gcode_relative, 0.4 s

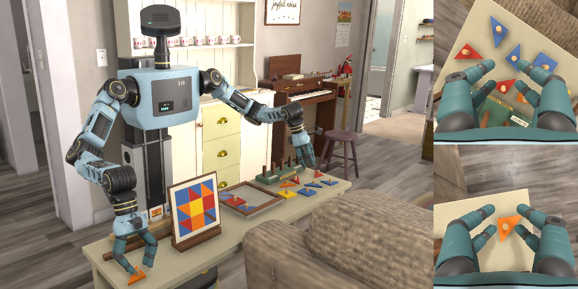R 590 -466 830, 39 -6 -92, -18 -98 -1, 30, tips 19 -23 131, 19 24 131, -19 23 131, -19 -23 131. L 533 365 875, 31 18 -93, 50 -87 0, 31, tips 19 24 131, 19 -23 131, -19 -23 131, -19 23 131. Base. Camera 1298 -841 1407, -70 64 -31, 68 74 0

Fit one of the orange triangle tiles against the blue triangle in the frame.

T1 G91 G1 X-0.1 Y2.1 Z-15.1 A-0.3 B-0.3 C0.0 S16.8
T1 M100 (thumb) 0.0 7.0 0.0
T1 M100 (index) 0.0 -8.8 -0.2
T1 M100 (middle) 0.0 -6.8 0.0
T1 M100 (ring) 0.0 6.7 0.0
T2 G91 G1 X0.0 Y0.0 Z0.0 A0.0 B0.0 C0.0 S30.4
